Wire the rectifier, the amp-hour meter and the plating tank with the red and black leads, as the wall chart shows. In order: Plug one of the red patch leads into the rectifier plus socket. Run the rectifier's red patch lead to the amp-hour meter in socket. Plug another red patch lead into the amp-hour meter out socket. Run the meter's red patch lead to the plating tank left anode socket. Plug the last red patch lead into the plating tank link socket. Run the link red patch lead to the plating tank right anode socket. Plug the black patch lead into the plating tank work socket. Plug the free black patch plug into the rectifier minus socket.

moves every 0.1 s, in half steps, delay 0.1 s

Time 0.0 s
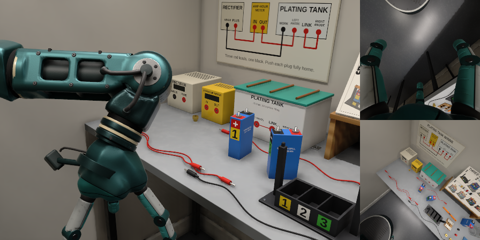C520 R475582349500600500570500571148t500416653i573542653m427542653e423513361

hold
R503492506500490494500t500506500i495497500m505497500
R511480514499476487500t500512500i490494500m510494500
R521468532497456486500t500511500i490494500m510494500
R533458552493440490500t500509500i491495500m509495500
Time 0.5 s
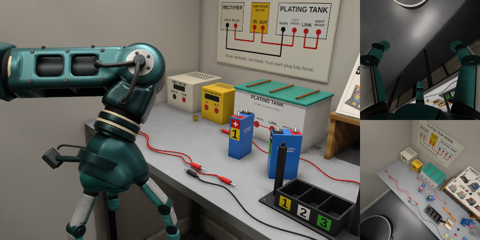C520 R477580351506600500561497579134t500425653i565538653m435538653e420514362

R539448569491434494500t500506500i491495500m509495500
R540442576490436499500t500505500i491495500m509495500
R537438579490442499500t500505500i491495500m509495500
R533436578490450499500t500507500i491495500m509495500
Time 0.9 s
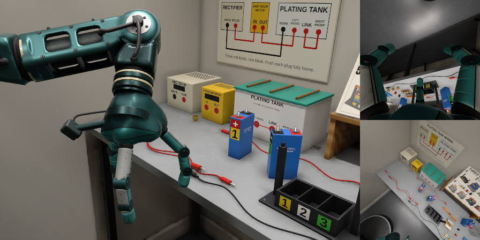C520 R485568366510600497518501598112t500433653i555532653m445532653e418515369

R527432578490454499500t500508500i491495500m509495500
R523428579492458500500t500508500i496498500m504498500
R520428576492460500500t500508500i496498500m504498500
R519426575492460500500t500508500i497498500m503498500
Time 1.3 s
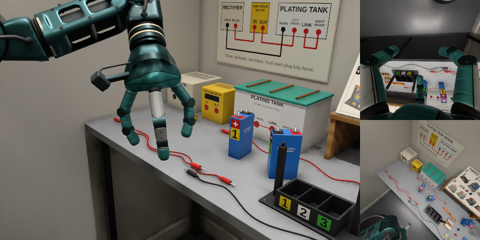C520 R491553383512599494485508598093t500442653i546527653m454527653e422512377

R517428576492460503500t500500499i494496499m506496499
R516426578490458504500t500514498i477486495m523486495
R516426578489454503500t500503500i500500499m500500499
R516426578487452501500i505503501m495503501
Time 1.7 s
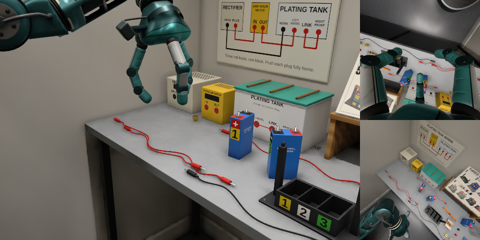C520 R495538399512599490455515588066t500452652i533519651m467519651e426506387

R513434569490456501500
R512446557492462500500
R509464537494474500500
R504478521497484500500
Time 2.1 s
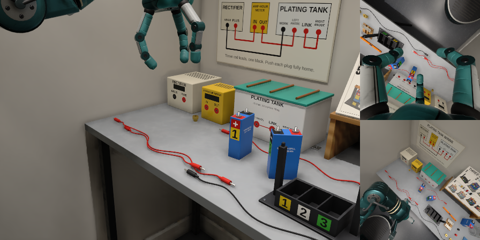C520 R497524413515598486431521569082t500450653i543525653m457525653e429500396

R503490508
R503496503500498500500
R500500500
hold
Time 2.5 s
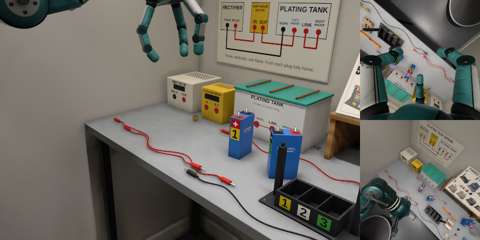C520 R498523414515598486427521565082t500450653i543525653m457525653e429499398

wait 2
B501500500
B507500500
B518500500
B531500500
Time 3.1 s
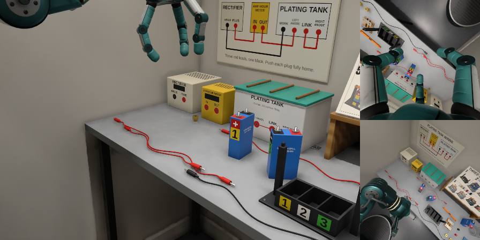C520 R499522416516598486427521566082t500450653i543525653m457525653e431499400

B543500500
B552500500
B559500500
B563500500
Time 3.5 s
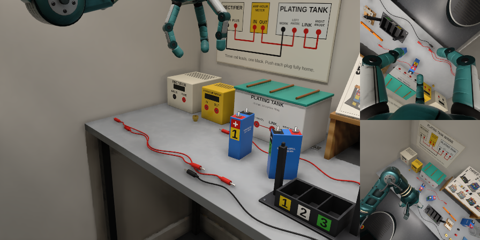C520 R515523432515598486427521566082t500450653i543525653m457525653e446499415

B565500500
B565500500
R500500500 B563500500
B557500500
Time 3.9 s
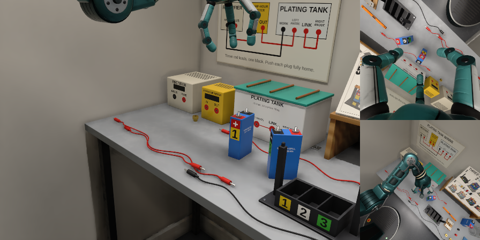C520 R532523449515598486427521566082t500450653i543525653m457525653e461499430

B549500500
B539500500
B527500500
B514500500
